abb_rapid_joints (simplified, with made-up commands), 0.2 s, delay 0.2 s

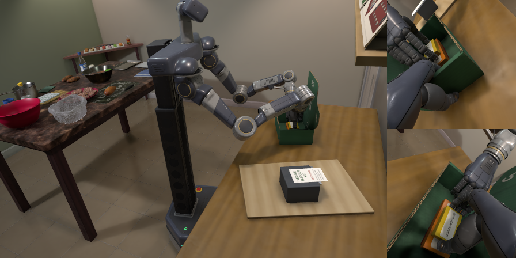R joints 14 58 -50 62 75 -86 -63, 534 -16 56, 0 0 -100, -10 99 0, 67, tips 15 3 124, 21 84 125, 4 84 125, -13 84 122, -27 82 109. L joints 17 39 -23 72 54 -97 -74, 523 113 16, 6 -4 -100, -3 100 -5, 4, tips 17 -42 124, 21 -62 124, 3 -61 125, -12 -61 121, -28 -63 109. Torso joints 600. Base. Camera 417 -1291 752, -27 83 -48, 96 24 -11
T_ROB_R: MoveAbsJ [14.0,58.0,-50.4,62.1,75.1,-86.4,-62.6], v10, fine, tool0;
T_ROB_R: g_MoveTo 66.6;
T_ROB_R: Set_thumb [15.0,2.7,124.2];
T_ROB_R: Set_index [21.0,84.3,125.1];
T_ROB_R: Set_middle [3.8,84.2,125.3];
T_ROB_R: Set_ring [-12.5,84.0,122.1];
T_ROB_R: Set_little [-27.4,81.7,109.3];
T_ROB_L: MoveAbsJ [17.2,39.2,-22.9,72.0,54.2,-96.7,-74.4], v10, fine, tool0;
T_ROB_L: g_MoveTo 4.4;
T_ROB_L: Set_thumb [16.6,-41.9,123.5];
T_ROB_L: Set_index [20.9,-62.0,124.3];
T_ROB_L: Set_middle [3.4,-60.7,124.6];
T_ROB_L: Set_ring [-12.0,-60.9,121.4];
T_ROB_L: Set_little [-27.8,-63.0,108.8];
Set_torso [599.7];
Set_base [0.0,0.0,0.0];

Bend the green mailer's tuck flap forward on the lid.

T_ROB_R: MoveAbsJ [13.8,62.2,-48.1,63.8,76.8,-90.8,-58.9], v300, fine, tool0;
T_ROB_R: g_MoveTo 75.3;
T_ROB_R: Set_thumb [15.1,0.9,124.2];
T_ROB_R: Set_index [21.0,92.3,125.1];
T_ROB_R: Set_middle [3.8,91.2,125.3];
T_ROB_R: Set_ring [-12.5,92.0,122.1];
T_ROB_R: Set_little [-27.4,92.9,108.3];
T_ROB_L: MoveAbsJ [17.1,38.7,-23.4,70.9,53.2,-95.9,-75.1], v40, fine, tool0;
T_ROB_L: g_MoveTo 0.0;
T_ROB_L: Set_thumb [17.6,-61.5,114.5];
T_ROB_L: Set_index [20.7,-51.9,121.3];
T_ROB_L: Set_middle [3.7,-55.2,122.7];
T_ROB_L: Set_ring [-12.1,-59.0,120.3];
T_ROB_L: Set_little [-27.9,-63.0,108.8];
Set_torso [598.7];
Set_base [0.0,0.1,0.0];
